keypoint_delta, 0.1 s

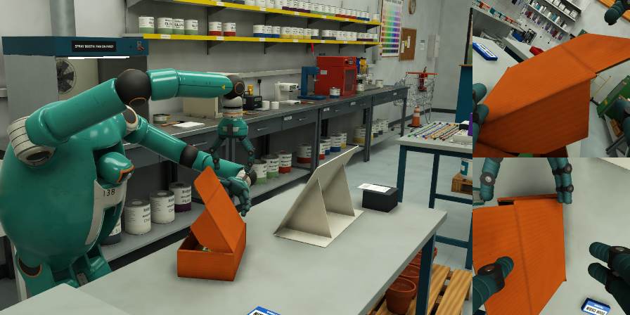R -8 349 1389, 1 100 1, 98 -1 -18, 76, tips 0 -47 145, 12 46 147, -12 45 147. L -23 475 1467, -29 3 -96, -81 -54 23, 126, tips 0 73 146, 12 -72 147, -12 -72 147. Base. Camera 1438, 0 23 97, 100 -1 0

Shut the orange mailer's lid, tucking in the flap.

R488506503494500500503500499t500500500i500500500m500500500 L497500484505502499497498501t500500500i500501500m500501500
